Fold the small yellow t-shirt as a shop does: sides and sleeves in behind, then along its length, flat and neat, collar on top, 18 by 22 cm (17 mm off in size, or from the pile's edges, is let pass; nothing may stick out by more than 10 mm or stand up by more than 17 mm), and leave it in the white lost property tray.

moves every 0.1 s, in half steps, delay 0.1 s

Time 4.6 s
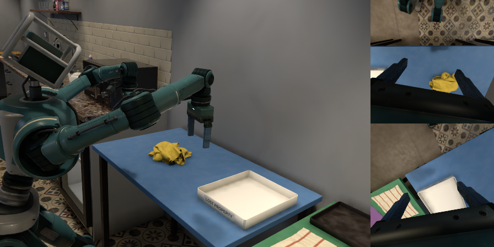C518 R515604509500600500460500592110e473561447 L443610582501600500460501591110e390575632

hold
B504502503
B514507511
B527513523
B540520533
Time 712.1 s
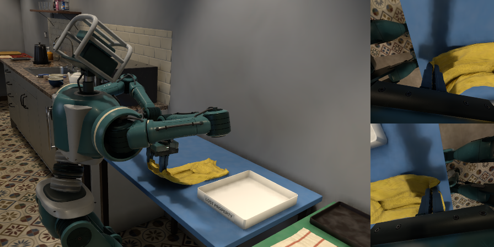C518 R483659557496600496419495442004e529584502 L466657580496600497597504525004e431584645

R501490496 L501490496
R501484496 L501484496
R500478494 L500476494500498503500
R502474493499500501500 L502474493
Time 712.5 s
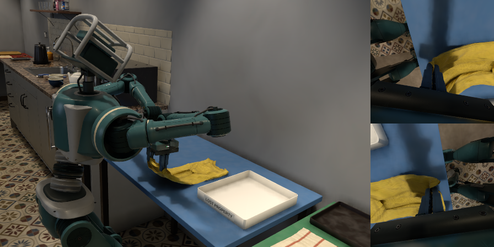C518 R483657557496600496419495442004e529583500 L467655580496600497597504525004e432583645

R504470493 L503470492
R504468493 L504468493499498501500
R504468493499500501500 L504468493
R503468494 L503468494499498501500
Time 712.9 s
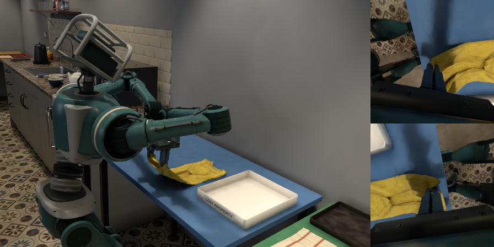C518 R484651555496600496419494442004e529580497 L467649578495600496596506526004e432580644

R506468494 L504468493500498500500
R506468494 L506468494500496500500
R504470493 L506470494
R503472494e496484487 L504472496500498500500
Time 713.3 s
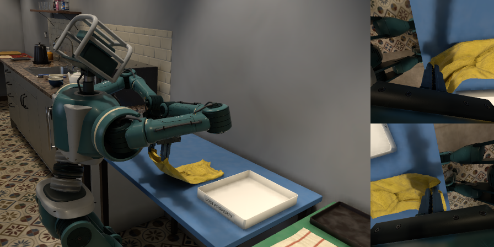C518 R485644554495600495419493442004e528577494 L468643577495600496596506528004e432577643

R503476497e496484490 L504476496500498500500
R503482497e497488491 L503480497
R504488499 L503488497
R501494499 L501494499
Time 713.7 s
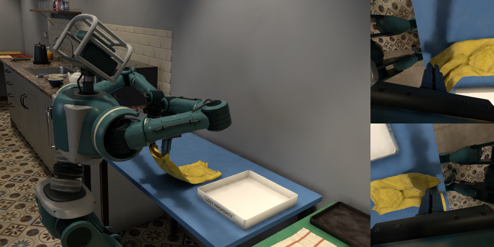C518 R485639553495600495419493442004e527575492 L469637576495600496595506529004e432574642

R500498500
L500498500500498500500
hold
hold
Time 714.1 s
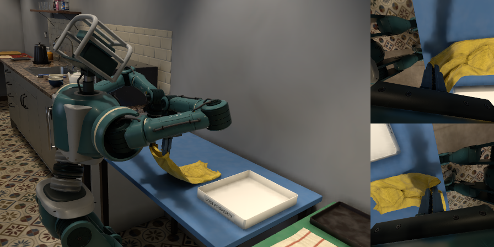C518 R486638553495600495419493442004e527574492 L469637576495600496595506530004e432574642

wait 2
R501500501 L501500501
R504500501 L506500503
R511500506 L510500507501496501500
R518500510 L515502510501494501500
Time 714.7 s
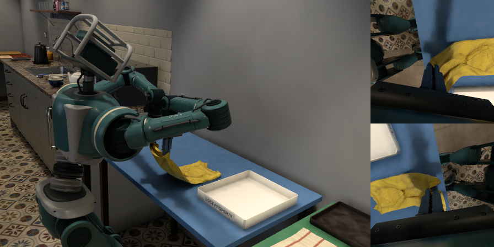C518 R486638554495600495419493442004e527574492 L470636576495600496595506530004e432574642

R522500514 L521502513500492500500
R524500516 L525502514500492500500
R528500517 L528500517500490500500
R531502520 L529500519501490501500
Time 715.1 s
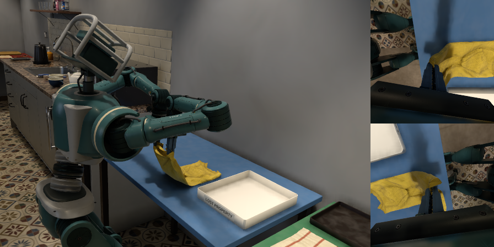C518 R491638557495600495419493442004e527575492 L474637579495600496593506536004e432574641

R535502522 L534502523501488501500
R538502525 L536504523500486500500
R541504527 L539504526500486500500
R541506530e501502513 L539506529501486501500
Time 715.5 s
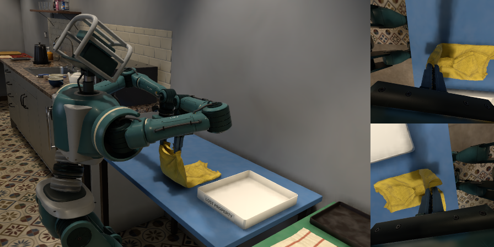C518 R498638561495600495419493442004e528577493 L481637583495600495590507544004e433575641

R543508530500500503500e500502517 L541508530500484503500
R542510532499500504500 L541512530499484504500
R542512532497500503500 L541514530499486504500
R543516530497500503500 L541518530499486504500
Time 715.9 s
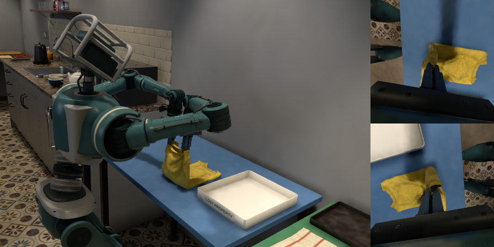C518 R507640568493600494419491442004e528578497 L490639590492600494584510553004e435577640

R543520530497500503500 L541520530499484504500
R542524532497500503500 L541524530499484504500
R541526530496500504500 L538526527499484504500
R538528527497500506500 L534528526498486507500
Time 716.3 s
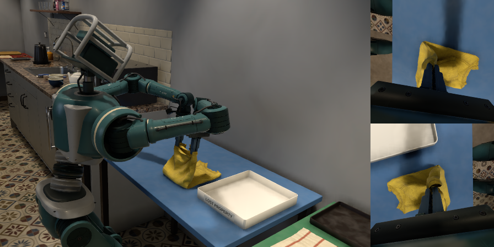C518 R516645574490599492419487442004e528581503 L499643596490599492577513562004e438581638

R535532525497500506500 L532532524498488507500
R531534523497500506500e497516531 L531534523498488507500
R528534523496500504500 L528534520499488504500
R525530520497500503500 L522532517499488504500
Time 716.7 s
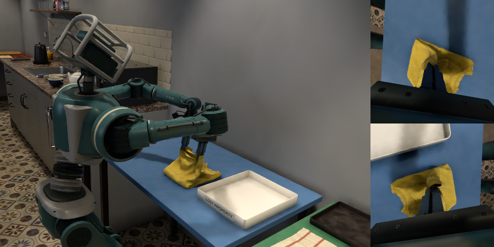C518 R523651579486598489420482443004e528586510 L505650601485598489571518568004e443587634

R521530516496500504500 L518532516497492506500
R520530514497500506500 L518530513497494506500
R515528513497500506500 L517528512499494504500
R513524510497500503500 L513524510499494504500
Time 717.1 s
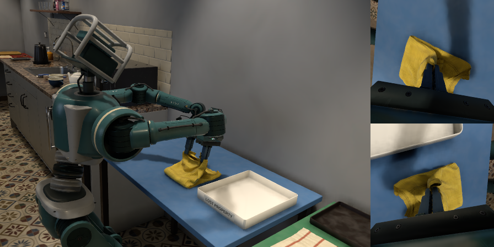C518 R528658583482597486421478443004e527590516 L509656604482597486566522572004e446592630

R511522509497500503500 L508522509499496504500
R510520507 L508520506499496504500
R506514506499500501500 L506514503
R504506504 L504506501
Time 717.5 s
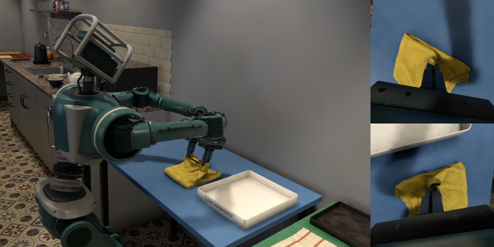C518 R530662584480597484421475444004e526594520 L511661606480597484563525574004e449596627

R501502501 L501502501
hold
hold
hold
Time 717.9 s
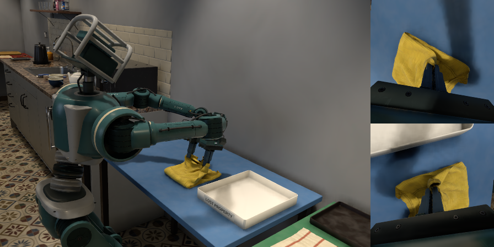C518 R530663584481597484421475444004e526594521 L512661606480597485563525574004e449597626

R501500501
R503504503499500501500 L501504501499498501500
R504508504499500504500 L506508503
R507512504499500504500 L507512504499498504500
R510514504497500503500 L508514506499500504500
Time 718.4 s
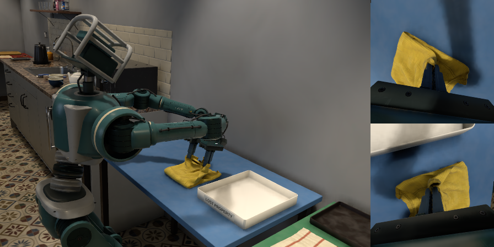C518 R531664585479596484422473444004e525595522 L512662606479596484562526574004e450598625

R508516506497500503500 L510516504497498503500
R508518506497500503500 L510518507497498503500
R510518507497500503500 L510518507499498504500
R510518507 L508516506
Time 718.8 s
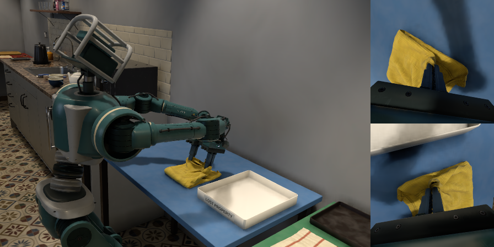C518 R533667586477595482422470444004e524598525 L514666608477595482560529574004e452601620

R508516506 L508516506
R508516506 L508516506500500500500
R508516506 L507516504
R507512504 L506512503
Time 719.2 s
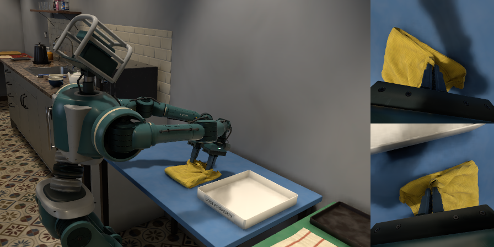C518 R534671588476595481423470444004e522601529 L516669609476595481560530574004e455605613

R503506503 L503506503
L501502501
hold
L500500500
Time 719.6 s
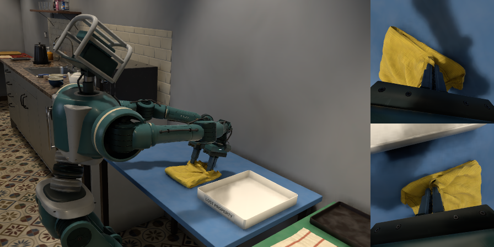C518 R535672588476595481423470444004e522602530 L517671609476595482560529574004e456607610

hold
hold
R501504501504500496510 L504504504503502494510
R504506504510498490518e510486482 L508506506507504487518
R510506507513498485500 L511508509510506485500
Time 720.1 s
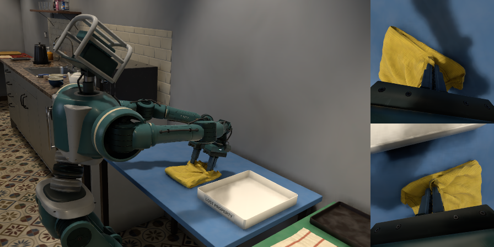C518 R535672588477596482422471444007e522602529 L517671609477596482561528574007e456606611

R513506510512500483514 L513506510512508483514
R514508511512500483500 L514508511512510483500
R515506513511500486500 L515506513509510483500
R517504512511500486500 L515504513509510483500
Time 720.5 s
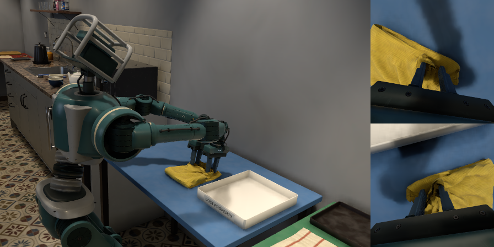C518 R537674590489599490420485442030e524599526 L519672611488599491567515572030e452603620

R515504510513500485500 L515504510510510485500
R513502510513500485500 L513504510511510486500
R513500510513500485503 L514502509513510485503
R513500510510500487500 L514498511510508485500
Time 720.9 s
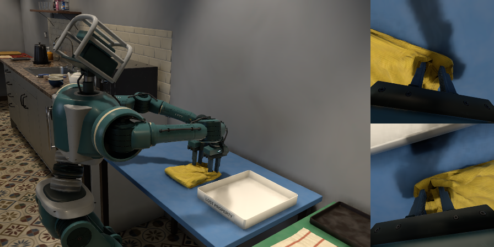C518 R541674592499600499419499441030e525598522 L523673614499600499573502568030e451601624

R513498510509500489500 L514498511509506489500
R513498510507500490500 L513498510507504490500
R513498510506500492500 L513498507506504492500
R511496509506500494500 L513496510506504494500
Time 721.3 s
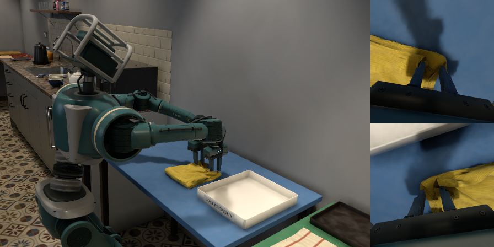C518 R543674594508600506420510441033e526597520 L525673616508600506576490564033e449599626

R510494510504500496500 L510496510504504496500
R507494504503500497500 L508494506
R503492503 L504490504501502499500
R503486500 L504484504
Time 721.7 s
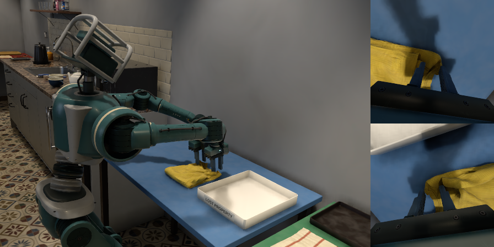C518 R545673596511599509420514441033e526597520 L527672618511599508577486562033e449599626

R504478501500498500504e499482501 L504480504500502500504e500494500
R503474500 L503476506
R501474499499500501508e500488500 L501474504499502501512e501480499
R501472496e500486497 L500470503e501478501
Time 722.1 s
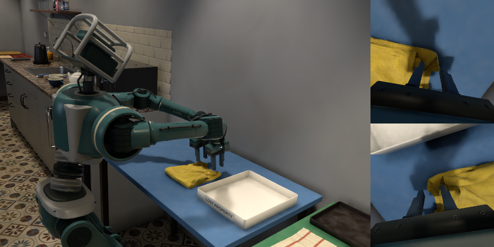C518 R546669596511599509421514441037e526594520 L528668618512599508578486561037e449597626

R501468496497500503507 L499468501499500504507
R499468493 L494470500499500504500
R496472493497500503506 L494472500497500503505
R497476491497500503500 L492474500497500503500
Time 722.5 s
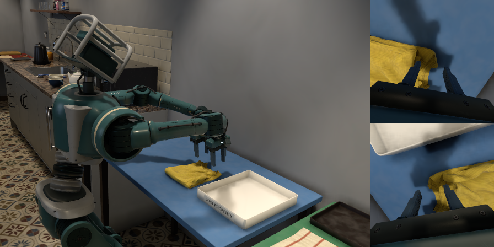C518 R546663595510599507421512441052e526591519 L528662619510599507579488561052e449593626

R497478491497500503500 L490476498497500503503
R497482494497500503500 L493482498
R497488497 L496488499499500501500
R499494499
